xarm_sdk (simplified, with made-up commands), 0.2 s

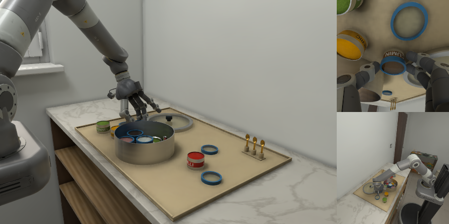R 594 240 912, 12 -39 -91, 93 37 -4, 56, tips 0 -41 176, 30 37 178, 0 38 178, -30 122 159. Base. Camera 25 -630 1300, 61 73 -32, 77 -64 1
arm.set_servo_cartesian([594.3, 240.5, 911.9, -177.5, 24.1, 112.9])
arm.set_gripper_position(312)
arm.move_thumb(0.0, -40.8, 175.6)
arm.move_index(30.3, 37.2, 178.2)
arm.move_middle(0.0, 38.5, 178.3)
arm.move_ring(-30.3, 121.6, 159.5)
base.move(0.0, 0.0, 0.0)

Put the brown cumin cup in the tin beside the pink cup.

arm.set_servo_cartesian([594.3, 240.7, 918.2, -177.4, 24.1, 112.7])
arm.set_gripper_position(226)
arm.move_thumb(0.0, -38.4, 174.8)
arm.move_index(30.3, 34.9, 177.2)
arm.move_middle(0.0, 34.5, 177.6)
arm.move_ring(-30.3, 113.8, 165.3)
